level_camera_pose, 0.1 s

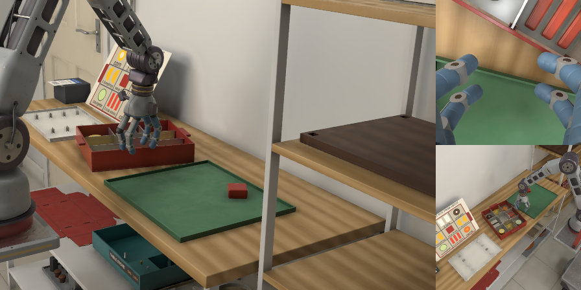R -203 571 1698, -8 100 3, 63 3 78, 60, tips 19 -38 146, 18 38 147, -18 37 147, -18 -37 147. Base. Camera 657, 1 31 95, 100 -4 0
R449643674492600503563503578060t500500500i500500500m500500500r500500500 B500500500

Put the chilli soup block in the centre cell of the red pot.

R462642667488599503551503586060m500501500r500499500
